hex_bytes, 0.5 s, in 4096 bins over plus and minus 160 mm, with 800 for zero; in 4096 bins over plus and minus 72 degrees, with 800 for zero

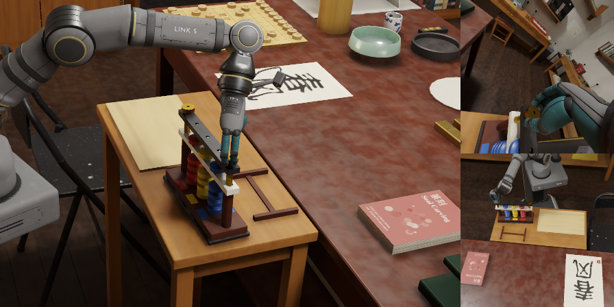R 51 756 1207, 0 100 0, -21 0 -98, 22, tips 13 22 104, 20 56 105, 5 57 106. Base. Camera 944, 3 53 85, 100 -6 0

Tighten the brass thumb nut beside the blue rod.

7FA8147E37FE7FB1C99957FC7BD8038008418057F884C803800800800
